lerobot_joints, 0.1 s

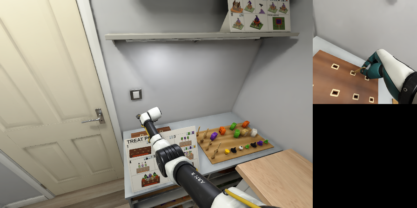R joints 51 1 40 -12 -53 20, 698 -268 131, 2 -1 -100, 96 -29 3, 0, tips 15 40 125, 16 53 126, 7 45 62, -10 43 56, -22 42 50. Torso joints 456. Base. Head -23 33. Camera 75 -39 759, 77 -33 -55, -40 -92 0
{"j1.pos": 50.6, "j2.pos": 0.7, "j3.pos": 39.6, "j4.pos": -12.4, "j5.pos": -53.4, "j6.pos": 20.4, "grip.pos": 0, "thumb_x.pos": 15.3, "thumb_y.pos": 39.7, "thumb_z.pos": 124.8, "index_x.pos": 16.4, "index_y.pos": 53.0, "index_z.pos": 125.6, "middle_x.pos": 6.7, "middle_y.pos": 45.5, "middle_z.pos": 62.3, "ring_x.pos": -9.9, "ring_y.pos": 43.2, "ring_z.pos": 55.8, "little_x.pos": -22.0, "little_y.pos": 42.1, "little_z.pos": 50.4, "t1.pos": 455.8, "forward.pos": 0.0, "left.pos": 0.0, "turn_left.pos": 0.0, "pan.pos": -23.4, "tilt.pos": 32.9}

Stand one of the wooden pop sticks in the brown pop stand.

{"j1.pos": 50.6, "j2.pos": 0.7, "j3.pos": 38.4, "j4.pos": -12.5, "j5.pos": -52.2, "j6.pos": 20.7, "grip.pos": 0, "thumb_x.pos": 15.9, "thumb_y.pos": 48.6, "thumb_z.pos": 121.9, "index_x.pos": 18.3, "index_y.pos": 43.5, "index_z.pos": 121.7, "middle_x.pos": 6.7, "middle_y.pos": 45.1, "middle_z.pos": 62.7, "ring_x.pos": -10.2, "ring_y.pos": 42.6, "ring_z.pos": 55.6, "little_x.pos": -21.7, "little_y.pos": 42.2, "little_z.pos": 50.3, "t1.pos": 455.8, "forward.pos": 0.0, "left.pos": 0.0, "turn_left.pos": 0.0, "pan.pos": -23.4, "tilt.pos": 32.9}
